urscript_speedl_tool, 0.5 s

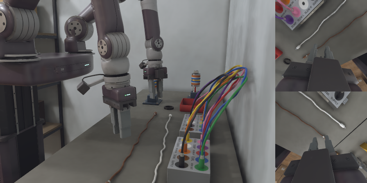R -41 234 625, 8 100 4, 54 -1 -84, 27. L 82 232 1060, 5 100 -7, -90 1 -44, 27. Base. Camera 1257, 0 20 98, 100 0 0

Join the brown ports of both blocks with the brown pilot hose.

speedl(in_tool([-0.020, -0.030, 0.019, 0.00, -0.51, -0.39]), a=5) # right
rq_move(181) # right
speedl(in_tool([-0.062, -0.005, 0.017, -0.04, -0.50, 0.38]), a=5) # left
rq_move(181) # left
set_base([0.000, 0.000, 0.000])
